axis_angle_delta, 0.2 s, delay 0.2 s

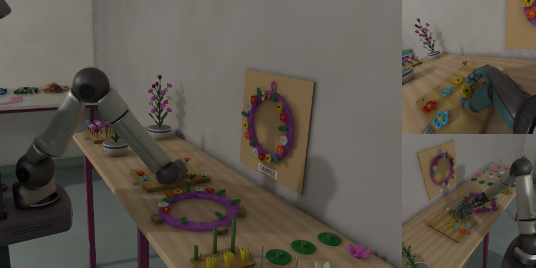R 505 -23 37, -3 80 -60, 95 21 22, 40, tips 16 19 124, 24 75 125, 6 74 125, -10 40 66, -22 39 60. Base. Camera -92 -1206 557, 51 82 -26, 85 -52 3

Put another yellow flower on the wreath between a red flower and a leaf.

position: 0.0 0.0 -0.1; gripper: 2.4; thumb: 0.0 0.8 0.0; index: 0.0 -0.9 0.0; middle: 0.0 -0.9 0.0; ring: 0.0 0.0 0.0; little: 0.0 0.0 0.0
base: 0.0 0.0 0.0
